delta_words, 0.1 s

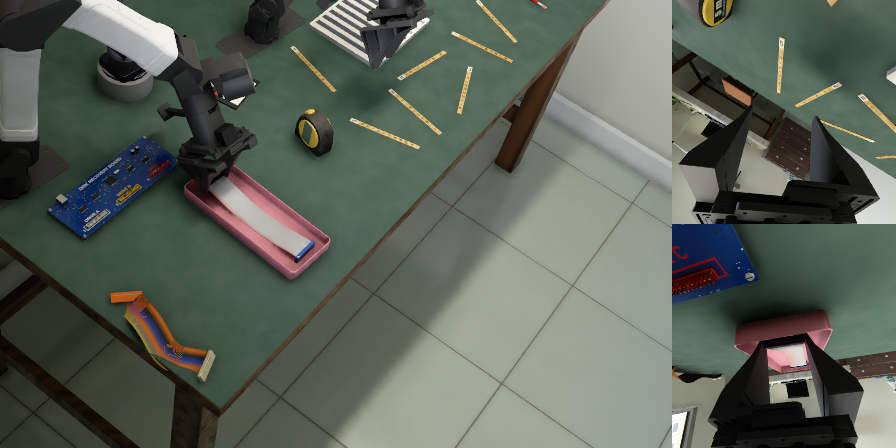R 8 1315 1095, 41 84 -34, 63 0 77, 47. L 289 1219 1348, 32 80 -51, 44 35 83, 75. Camera 1337, 13 78 61, 99 -17 0

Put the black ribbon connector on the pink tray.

R left 1 down 2 tipaway 0 close 10
